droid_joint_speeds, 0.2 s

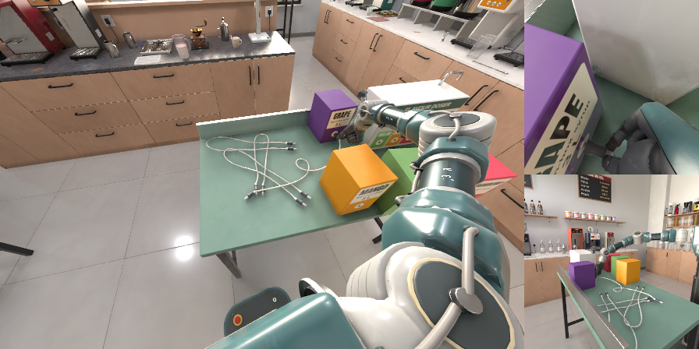R joints 86 67 -117 47 -72 46 -92, 560 -630 58, 47 41 -78, -10 -85 -51, 0, tips 13 43 124, 15 60 126, 7 45 63, -10 43 56, -22 42 51. Torso joints 757. Base. Camera 114 -36 611, 56 -24 -79, -40 -92 0

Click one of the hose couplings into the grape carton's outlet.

[0.03, 0.02, -0.01, 0.05, -0.04, 0.00, 0.04, 1.00, 0.000, 0.000, 0.000, 0.000, 0.000, 0.000, 0.000, 0.000, 0.000, 0.000, 0.000, 0.000, 0.000, 0.000, 0.000, 0.000, 0.000, 0.000, 0.00]
